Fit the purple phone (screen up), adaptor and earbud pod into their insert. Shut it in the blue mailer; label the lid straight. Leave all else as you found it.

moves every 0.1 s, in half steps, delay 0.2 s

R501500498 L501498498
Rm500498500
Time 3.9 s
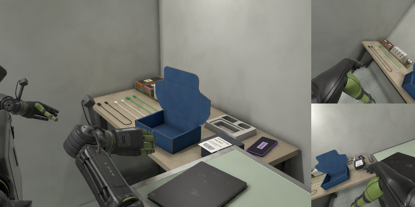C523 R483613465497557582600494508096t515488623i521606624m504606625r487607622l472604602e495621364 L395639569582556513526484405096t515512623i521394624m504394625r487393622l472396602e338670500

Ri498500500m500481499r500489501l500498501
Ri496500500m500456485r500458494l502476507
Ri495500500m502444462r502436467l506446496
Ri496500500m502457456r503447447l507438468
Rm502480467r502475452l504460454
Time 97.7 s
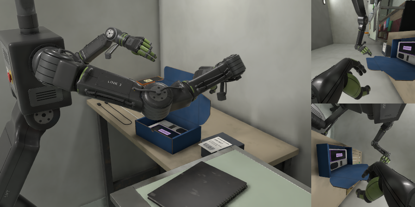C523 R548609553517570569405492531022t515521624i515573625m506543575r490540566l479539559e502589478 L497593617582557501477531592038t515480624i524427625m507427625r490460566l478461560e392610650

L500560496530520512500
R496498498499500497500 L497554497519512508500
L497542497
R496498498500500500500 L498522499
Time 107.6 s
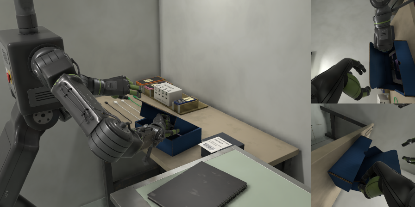C523 R519646544579531553444500583000t516536623i517548624m507545563r490543556l478542551e473596434 L478617561545555570411534531043t515482624i524424626m506424625r490460566l478461559e401640587

Le554464542
Le554460537
Le553460535
L505488504494496500500t500504501i500496500m500496500e548462520
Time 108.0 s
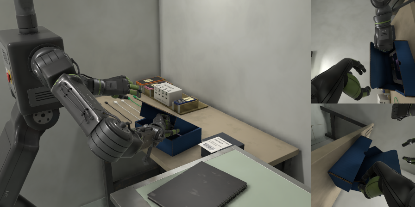C523 R519646544579531553444500583000t516536623i517548624m507545563r490543556l478542551e473596434 L478617562546555570411535531043t515482624i524424626m506424625r490460566l478461559e413634598

Rt500523490i504479489 L521460511483488495500e546464499
L539448516471480491500t500504500e543466485
L548458520462474487500e538468487
L553474524459470485500e535468495
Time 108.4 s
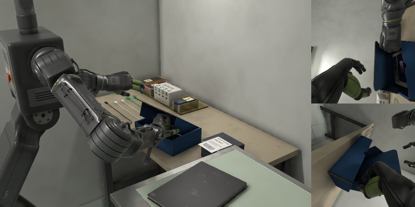C523 R519646544579531553444500583000t516536623i517548624m507545563r490543556l478542551e473596434 L481612563543559568411539522050t515486625i524421626m507420625r490460566l478461559e423625602

L555486525459470485500e530468499
L556494521459472485500t500504500i500496500m500496500e527470498
L556500516459472485500e526470495
L555504509459470483500e524472488
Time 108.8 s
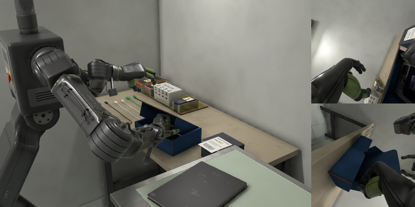C523 R519646544579531553444500583000t516536623i517548624m507545563r490543556l478542551e473596434 L491608567536573558413549493052t515487624i524420626m507420625r490460566l478461559e431618601

L553508502459470483500e524474484
L548510498460474486500e520476482
L538508498466478488500e517480485
L524504499478484491500e512484487
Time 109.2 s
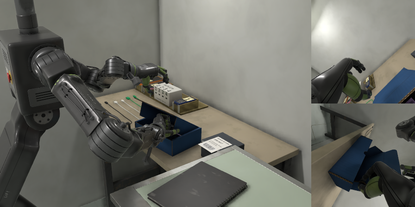C523 R519646544579531553444500583000t516536623i517548624m507545563r490543556l478542551e473596434 L505610568534585540426550455059t514490624i524416626m507416625r490460566l478461559e436612599

Le507492494
L500498500497498497500
hold
L497498501500500500500
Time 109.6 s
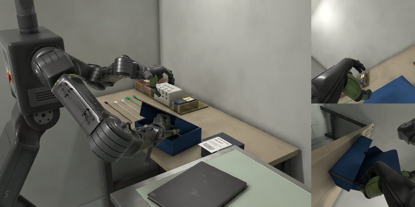C523 R519646544579531553444500583000t516536623i517548624m507545563r490543556l478542551e473596434 L510611567535588531434547441059t514490624i524416626m507416625r490460566l478461559e438609597

Li500499500
Lt500505501i499494501m500496501r500500503l501501501
Lt500512501i498489501m499490501r499501521l501503512
Lt501518499i497483499m498483500r497479548l499493536
Lt501517498i498484498m498482499r497447552l494463548
Lm498487499r498434534l492439533
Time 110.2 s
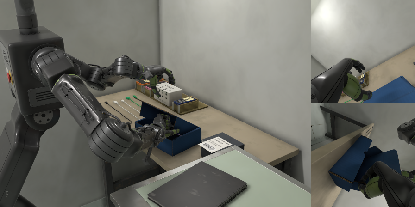C523 R519646544579531553444500583000t516536623i517548624m507545563r490543556l478542551e473596434 L510611567535588531434547441069t514495625i523410627m506412626r490461571l479462562e438609597

Lt500505499r500456510l492445510
Lr501481499l498470496
Lr500492498l501488495
Rt500513495i502488494 Ll501494497
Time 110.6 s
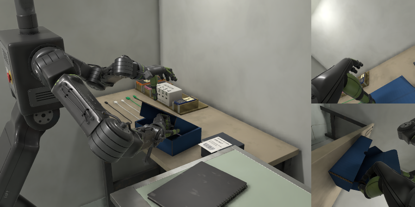C523 R519646544579531553444500583000t516536623i517548624m507545563r490543556l478542551e473596434 L510611567535588531434547441096t515512623i521394624m504394625r487401623l472410608e438609597

Rt500501500i500499500 Ll501495497
Rt500498500i500502500
Rt500497500i499504500 Ll500498499
Rt500494500i499511500m500500502r500499502l500499501
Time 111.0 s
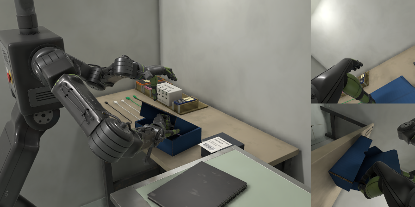C523 R519646544579531553444500583000t516536623i517548624m507545563r490543556l478542551e473596434 L510611567535588531434547441096t515512623i521394624m504394625r488394621l472398604e438609597

Rt500494500i498512501m500499505r500497503l501498503
Rt500495500m500497506r500498506l501498506
Rt500497500i499505501m500500505r500500505l500499504
Rt500499501m500500502r500500504
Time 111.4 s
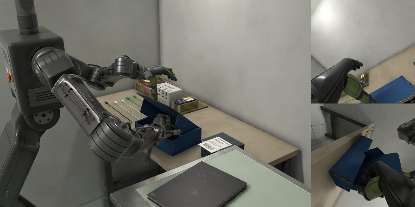C523 R519646544579531553444500583008t515528624i516557624m507545565r490542558l478541552e473596434 L510611568535588531434547441096t515512623i521394624m504394625r488394621l472396602e438609597

Ri500502501m500500502l500500502
R490494498t501501500i500501500m500500502r500500502 Lt500501500
R475488488t501502500r500500502
R466482473499500502500t501490500i500512500m500500502r500500502l501500502
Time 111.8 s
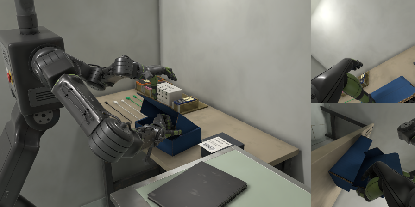C523 R519646544579531553444500583014t515524625i515563625m507544569r490541563l478540556e473596434 L510611567535588531434547441096t515512623i521394624m504394625r488394621l472396602e438609597

R468476457496500505500t500475499i500524500m499500502
R483476452493498506500t500470499i500531500m499500502r500499501
R507482457492498510500t499481499m500500502l500499501
R525488465493498512500m500500502 Lt500502499
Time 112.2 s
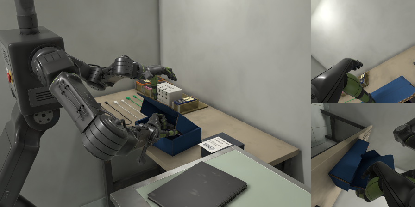C523 R514643538578533553444500583027t516516625i515574626m507543572r490541565l479540559e470590429 L510611567535588531434547441096t515512623i521394624m504394625r488394621l472396602e438609597

R533490468490498513500
R532490470490498513500 Lt500495501i500506501m500505500r500506500l500503502
R528490479490498513500 L496498500t500494501
R526490489490498513500 L494500500m500505500l500503502
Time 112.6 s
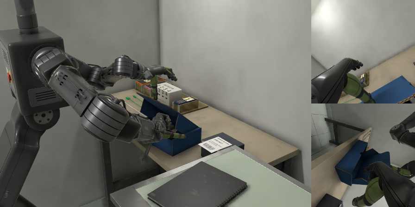C523 R518641529574543552443501582057t515497624i515596625m506544574r490540566l478539560e472577427 L510611568535588531434547441096t515512623i521394624m504394625r488394621l472396602e438609597

R526490494489500515500 L494500500t500497501i500502500m500499500r500502500l500503501e503496503
R528490496489500515500 L496500500t500492502i500505501m500501500l500502501e503494503
R529490497489498515500 L496502500t500486503i499508502m500503501e502494501
R532488511486498518500 L496502498t500482503i499509502m500505501e502496501
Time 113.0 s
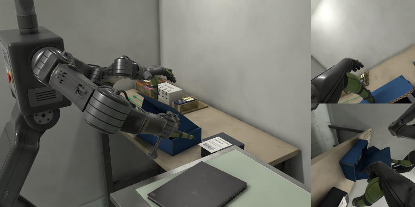C523 R525640526569553549442501581058t515497624i515596625m506544574r490540566l478539560e474573428 L510612567535588531434547441091t515506624i521401625m504399625r488399621l472400604e438609598

R537488530482498523500e550492542 L494502498t500487501m500504500e504496502
R541486543479498526500e561488557 L494502500e504496502
R547480554477496530500 L496502500497502501500t500499500e503494503
R553482571471496538500 L494504498t500519497i501490498m500497499e503492503
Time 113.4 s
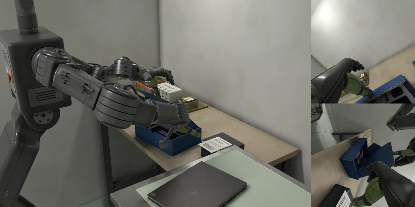C523 R532639528560567544440501580058t515497624i515596625m506544574r490540566l478539560e481572433 L510613567535588531434547441067t515488628i520410627m504402626r488400621l472400605e439608598

R554480589468496541500 L493506497t500522497m500497500e504492502
R542486599470496537500 L493506497t500524495e506492502
R521494602477496530500 L491506496t500517495e506492502
R501502604485498520500 L490504494t500512496e504492502
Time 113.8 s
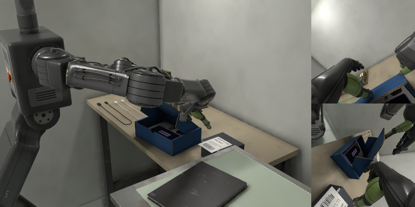C523 R543636542538588530437501577058t515497624i515596625m506544574r490540566l478539560e498568456 L509614566535589530434546441080t515498626i521403626m504401625r488400621l472401605e439607600

R485510604490500513500 L488508493498500504500e504492502
R476516600492500510500 L485522489495500507500t499504499e503492503
R474522591493498508500 L483534489493500508500t499502500e502494505
R477530573493498506500 L483540489493500508500t499500500e500498504
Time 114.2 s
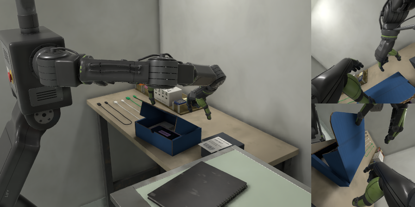C523 R544637564521596518435500576058t515497624i515596625m506544574r490540566l478539560e506569485 L508616565534589529433545441096t515512622i521401625m504400626r488400621l472401605e440605601

R481538551496500505500 L483544489491500511500t500499501e500500504
R484546528 L483546489488500513500t499497501e500500504
R486548514 L487548490488500514500t499497501e497502507
R487544505 L489550491488500514500t499498500e497500507
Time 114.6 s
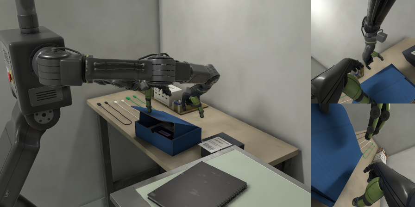C523 R540644580515598513434500575058t515497624i515596625m506544574r490540566l478539560e505574503 L504625562528593524430537438096t515511623i521401625m504400626r488400621l472401605e440605602

R490532503 L490550494488500514500t500498500e498498510
L491550496488502514500e500498511
L493546497488502513500e500496511
L494536500491500511500e499496508
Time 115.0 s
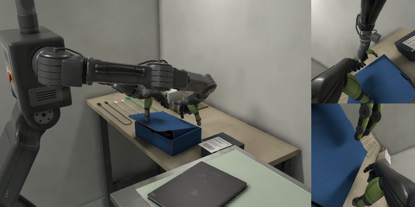C523 R538654582515598513434500575058t515497624i515596625m506544574r490540566l478539560e503580507 L502636560517597515427523435091t514507624i521401625m504400626r488400621l472401605e440605603

L496528500492500510500e497502503
L496528498492500510500e497504503
R496498500 L496528498492500510500e500498504
L496526500493500508500e502496505
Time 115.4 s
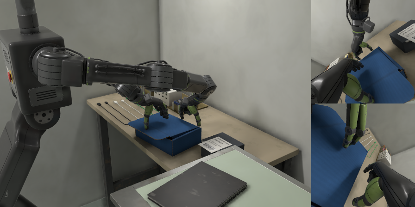C523 R538654582515598514434500575058t515497624i515596625m506544574r490540566l478539560e503580507 L501645559509599508426512434090t515505624i521401625m504400626r488400621l472401605e439604605

L496518500493500506500e500498504
L496508500e499500502
Le500502500
Lm500502500
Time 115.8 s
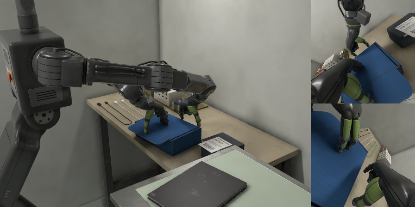C523 R537655582515598514434500575058t515497624i515596625m506544574r490540566l478539560e503580507 L500650559503600502425503434090t515506624i521401625m504400625r488400621l472401605e440604606

hold
hold
Lm501502501
R499498502 L496506500
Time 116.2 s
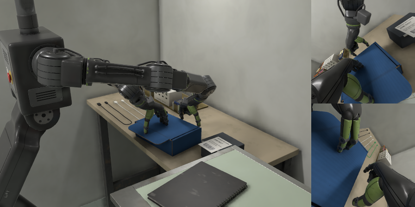C523 R537655582515598514434500575058t515497624i515596625m506544574r490540566l478539560e503581507 L500650559503600502425503434091t515506624i521401625m504400624r488400621l472401605e440604606

Lm501503502
Lt500500501
hold
hold
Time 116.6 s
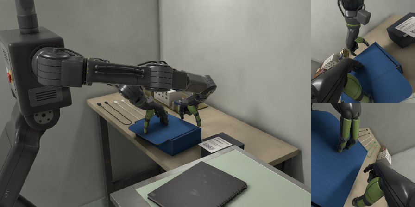C523 R538655583515598514434500575058t515497624i515596625m506544574r490540566l478539560e503581507 L500650559503600502425503434091t515506624i521401625m504400625r488400621l472401605e440604606

R488496493 L489510495505500493500t501499500m501503501
R480494485500502500500 L483512493512500486500t500498500i500502500m500502500
R478494480 L483514493516500481500t500493501i500505501m500503500
R475496481 L487516495520500478500t500489502i500507502m499504500e492520484
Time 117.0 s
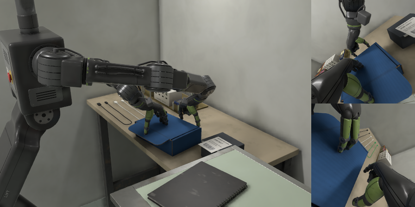C523 R536655582515598513434500575058t515497624i515596625m506544574r490540566l478539560e504580506 L500650558507600505426508434090t515505625i521401625m505400626r488400621l472401605e440604606

R483496489 L492518499523500475500t500493501i500504501m500502500e487528479
L498520506523500475500t500507498i500496499m500498499e483534478
L500520506521500474500t500511498m500497500e480536479
R497500503500500500500t501500501 L495520502521500476500t500511498e479536476
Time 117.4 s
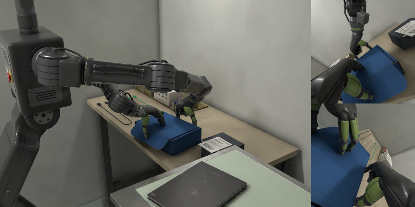C523 R533654578516598514435500576058t514497624i515596625m506544574r490540566l478539560e505578499 L499652557522596519428529436077t515497626i521407627m504404626r488400621l472401605e438608602

L487514495516500481500e478536476
Ri500501500 L479510487512500487500t501499500e477534478
L476506484t501496501e480528479
L478500485504498495500t501494501e485520483
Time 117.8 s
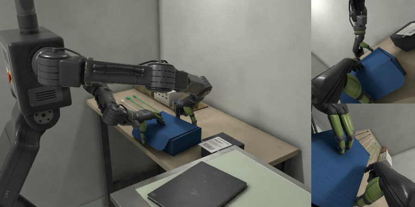C523 R533654579515598514435499576058t514497625i515596625m506544574r490540566l478539560e505578499 L497655557534589529433545441096t514513623i521401625m504400626r488400621l472401605e434615598

Rt501500500i500499500 L486498492t501494501e492510488
Rt501504501i501494501m500500499l501500499 L493498497501500498500t500496501
Rt501509501i501489501m500500497r500500497l501500497 Lm500502500
Rt501510501i501489501
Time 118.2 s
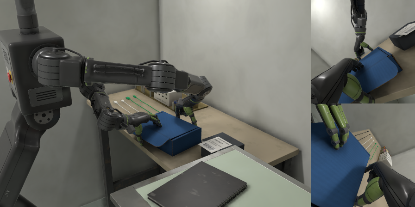C523 R533654579515598514435499576058t514497625i515596625m506544574r490540566l478539560e505578499 L494656554536588532435548442092t516507624i521400625m504400625r488400621l472401605e431619594

Ri500494501m500500497r500500497
Rt500502500i500500501m500500497r500500497l501500497
Rt500498499i500504500m500500497
Rt500496499i500504499m500500497r500501498l500501498 L496498498
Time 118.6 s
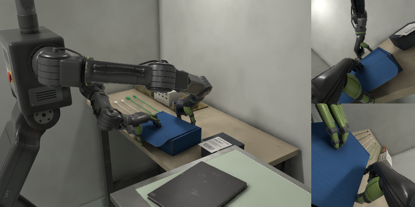C523 R533654579515598514435499576044t515506626i515587626m506544571r490540563l479539557e505578499 L494656554536588532435548442090t515506624i521400625m504400625r488400621l472401605e431619594

Rt501495499i501504499
Ri501504500m501500500l500501501
Rt501497500i501503500m500500502r500501501
Rt500497500i500502500r500500502l500500502
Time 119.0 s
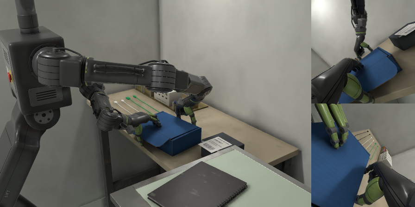C523 R533654579515598514435499576050t515502625i515591626m506544568r490540560l479540554e505578499 L494656554536588532435548442090t515506624i521400625m504401625r488400621l472401605e431619594

Ri500502500m500500503r500500502l500499502 L498492504497500503500m500501499
Rr500500502 L501482509493500508500e499500513
Rm500500502r500500502l500500502 L506472511492500510500e500498515
Rt501501500i501499500 L508468512
Rt501505500i501495500m500500499r500500499l500500499 L510466513m500499501
